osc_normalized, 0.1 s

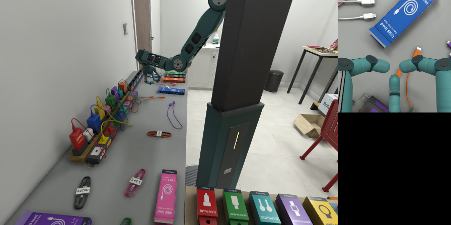R 493 168 100, 1 -36 -93, -96 27 -12, 19, tips 0 -18 136, 15 9 136, -15 9 136. Base. Camera -633 549 580, 78 -34 -53, -39 -92 1

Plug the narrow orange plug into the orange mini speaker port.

[-0.023, 0.059, -0.072, -0.091, 0.083, 0.215, 0.75, 0.000, 0.000, 0.000, 0.000, 0.000, 0.000, 0.000, 0.000, 0.000, 0.000, 0.000, 0.000]
